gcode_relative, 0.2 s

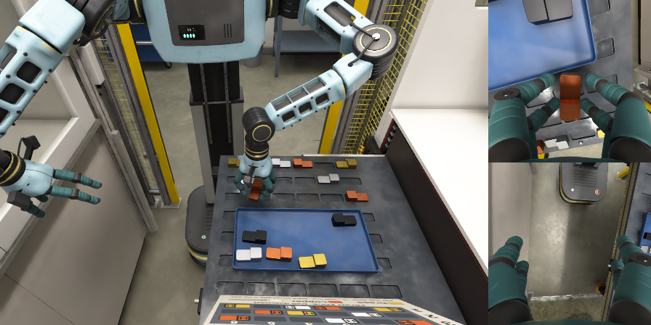R 491 -325 234, -27 21 -94, -2 97 23, 112, tips 19 -66 131, 19 66 131, -19 66 131, -19 -66 131. L 388 103 97, 6 -2 -100, -39 -92 0, 36, tips 19 27 131, 19 -26 131, -19 -20 131, -19 21 130. Base. Camera 910 37 721, -71 5 -70, 8 100 -1

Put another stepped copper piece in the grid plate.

T2 G91 G1 X-17.7 Y-23.9 Z-3.5 A0.5 B0.1 C-21.7 S36.6
